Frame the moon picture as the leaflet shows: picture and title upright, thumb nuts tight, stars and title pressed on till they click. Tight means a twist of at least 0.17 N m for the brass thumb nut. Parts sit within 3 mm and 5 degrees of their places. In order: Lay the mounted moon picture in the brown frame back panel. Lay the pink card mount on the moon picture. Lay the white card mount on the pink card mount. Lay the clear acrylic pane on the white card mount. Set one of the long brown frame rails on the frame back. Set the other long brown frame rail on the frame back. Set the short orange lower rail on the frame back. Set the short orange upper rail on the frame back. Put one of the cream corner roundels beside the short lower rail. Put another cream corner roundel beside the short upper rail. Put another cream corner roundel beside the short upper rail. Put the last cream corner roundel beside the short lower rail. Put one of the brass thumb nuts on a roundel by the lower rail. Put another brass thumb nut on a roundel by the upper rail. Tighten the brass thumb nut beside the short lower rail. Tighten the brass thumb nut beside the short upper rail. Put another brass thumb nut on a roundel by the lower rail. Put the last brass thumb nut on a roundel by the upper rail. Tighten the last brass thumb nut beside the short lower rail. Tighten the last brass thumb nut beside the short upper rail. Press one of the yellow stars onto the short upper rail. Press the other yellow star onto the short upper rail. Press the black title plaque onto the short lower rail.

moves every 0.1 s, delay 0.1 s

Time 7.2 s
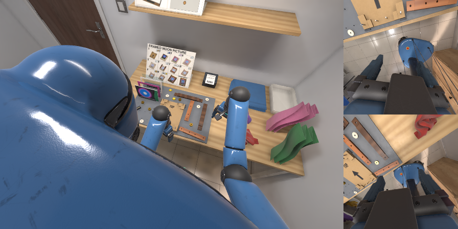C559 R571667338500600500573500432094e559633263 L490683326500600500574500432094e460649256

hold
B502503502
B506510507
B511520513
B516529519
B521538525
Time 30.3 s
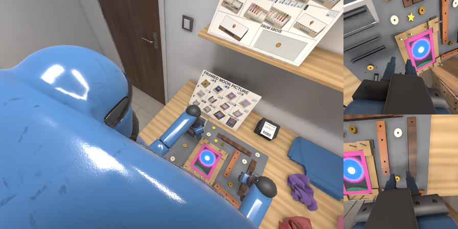C559 R600705268514597519586497450030e541652196 L543700332522596483530477407030e474653283

L499490536510526503500
L500490536509526503500
L500490535508527504500
L499490536508527504500
L499489536508527504500
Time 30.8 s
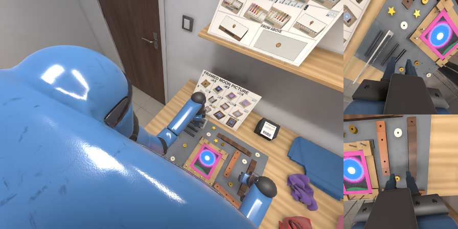C559 R600705268514597519586497450030e541652196 L542695352510599491481493402030e484650296

L500491535507526504500
L500495534506526505500
L499503527505520504500
L500513514503511502500
L500518504
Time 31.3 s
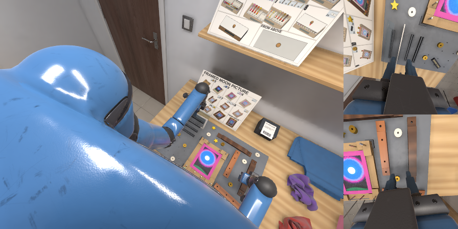C559 R600705268514597519586497450030e541652196 L542694369500600500441500419030e492646307

L500516500
L499511500
L500505500
hold
hold
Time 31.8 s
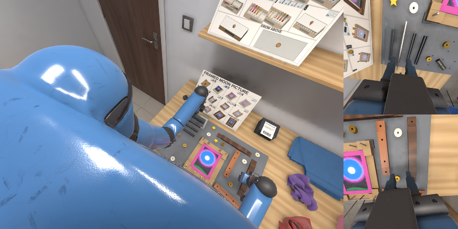C559 R600705268514597519586497450030e541652196 L542700370500600500440500420030e492646307

hold
L499500499500500500470
hold
hold
hold
hold
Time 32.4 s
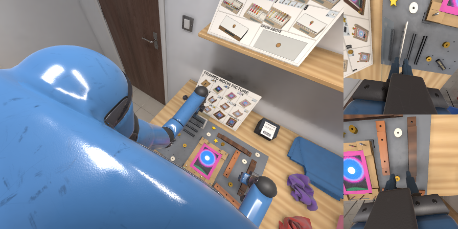C559 R600705268514597519586497450030e541652196 L542700369500600500440500420006e492646307

hold
L500495500
L500486500
L501478497499499500500
L501472491498496499500
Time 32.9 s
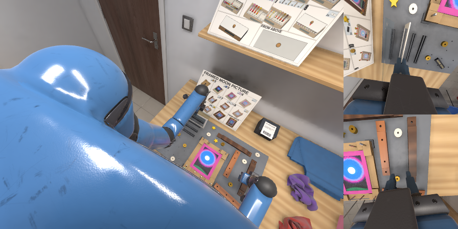C559 R600705268514597519586497450030e541652196 L542696369500600500440500420001e492646307

L500475481495491497500
L500486469492485495500
L501494462489481493500
L501496460489480493500
L501496461488480493500
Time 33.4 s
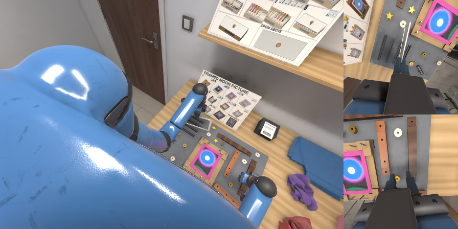C559 R600705268514597519586497450030e541652196 L542687355511599488462493408001e488648302

L502497462488480494500
L502498463488480494500
L503500464487481494500
L503501466486481495500
L503502468486481495500
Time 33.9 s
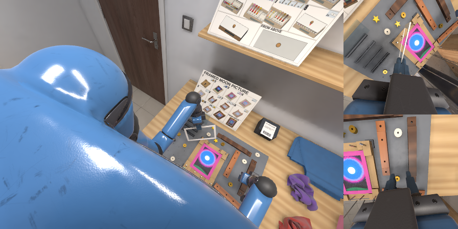C559 R600705268514597519586497450030e541652196 L544686334528592474496474403001e479652291

L504504469486482496500
L505505471485483496500
L505507473484483496500
L505509475483483497500
L506510477482484498500
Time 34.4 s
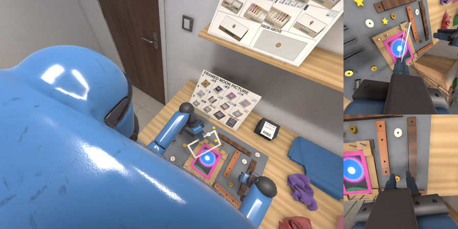C559 R600705268514597519586497450030e541652196 L546689318546581462524448418001e470653280

L506511478482484498500
L506512479483484497500
L506513479483484497500
L505515482484486498500
L504520487488489499500
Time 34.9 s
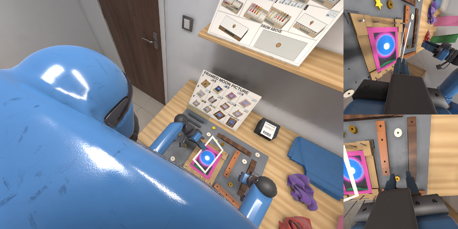C559 R600705268514597519586497450030e541652196 L550696307562564454542424450001e464652272

L503521492492493499500
L502518497
L500512500
hold
L500501500
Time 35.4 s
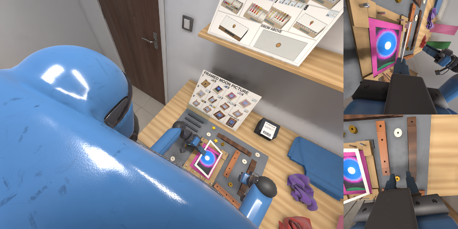C559 R600705268514597519586497450030e541652196 L551705303566559454545419462001e463652270

L500500500
hold
hold
hold
L501503499
L501507497
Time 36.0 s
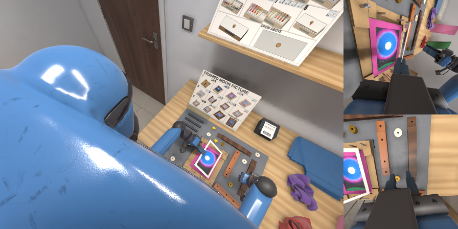C559 R600705268514597519586497450030e541652196 L551705304566559454545419462001e463652270

L501506497
L500504498
L499502498
L499502497
L500503497498500502500
